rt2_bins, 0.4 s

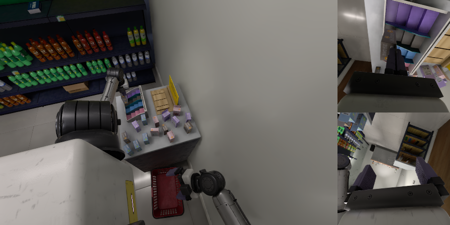R 210 72 241, -71 19 -68, 18 -88 -44, 94. L 33 705 161, 0 0 -100, 100 1 0, 1. Base. Head 74 60. Camera 178 64 895, 13 48 -87, 96 -27 0

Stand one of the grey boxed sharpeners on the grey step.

0 128 128 128 128 128 128 0 126 128 93 128 128 128 253 128 128 128 128 128
